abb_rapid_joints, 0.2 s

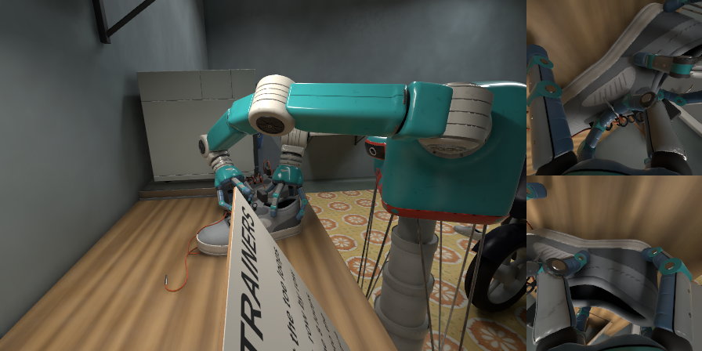R joints 97 4 -85 80 86 -55 -76, 369 195 58, 8 39 -92, -99 14 -3, 84, tips 0 -51 123, 55 0 123, 0 46 123, -58 0 123. L joints 97 26 -115 53 -56 109 -100, 465 241 74, -57 42 -71, -68 -72 12, 3, tips 0 8 111, 97 0 108, 0 -9 111, -94 0 111. Torso joints 456. Base. Camera 207 803 364, 31 -90 -30, -95 -32 -3
T_ROB_R: MoveAbsJ [96.7,4.0,-85.0,79.6,86.2,-55.3,-75.8], vmax, fine, tool0;
T_ROB_R: g_MoveTo 83.8;
T_ROB_R: Set_thumb [0.0,-50.9,122.9];
T_ROB_R: Set_index [55.3,0.0,123.0];
T_ROB_R: Set_middle [0.0,46.3,123.3];
T_ROB_R: Set_ring [-58.1,0.0,123.4];
T_ROB_L: MoveAbsJ [96.8,25.9,-114.9,53.3,-56.3,108.8,-100.0], vmax, fine, tool0;
T_ROB_L: g_MoveTo 3.3;
T_ROB_L: Set_thumb [0.0,8.0,111.1];
T_ROB_L: Set_index [96.6,0.0,108.2];
T_ROB_L: Set_middle [0.0,-8.7,110.6];
T_ROB_L: Set_ring [-93.6,0.0,110.9];
Set_torso [456.0];
Set_base [0.0,0.0,0.0];

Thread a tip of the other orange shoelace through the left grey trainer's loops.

T_ROB_R: MoveAbsJ [96.1,4.2,-85.1,79.6,86.0,-54.6,-75.6], vmax, fine, tool0;
T_ROB_R: g_MoveTo 69.1;
T_ROB_R: Set_thumb [1.0,-16.9,115.9];
T_ROB_R: Set_index [6.8,-3.0,110.6];
T_ROB_R: Set_middle [12.0,3.3,108.3];
T_ROB_R: Set_ring [-22.9,-3.0,119.5];
T_ROB_L: MoveAbsJ [96.7,26.0,-114.9,53.5,-56.3,108.7,-100.0], vmax, fine, tool0;
T_ROB_L: g_MoveTo 0.0;
T_ROB_L: Set_thumb [0.0,3.5,109.7];
T_ROB_L: Set_index [96.7,0.0,108.4];
T_ROB_L: Set_middle [0.0,-3.7,109.1];
T_ROB_L: Set_ring [-96.5,0.0,108.2];
Set_base [0.2,0.0,0.0];
